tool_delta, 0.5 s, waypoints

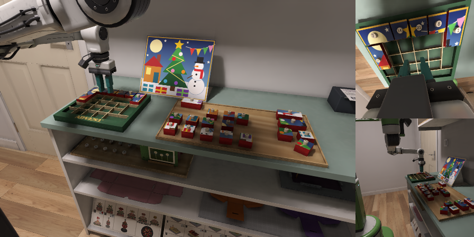R -299 379 849, 0 100 0, 97 0 -26, 30. Base. Camera 467, 0 52 85, 100 0 0

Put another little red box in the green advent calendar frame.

R481694500500500498500 B500500500
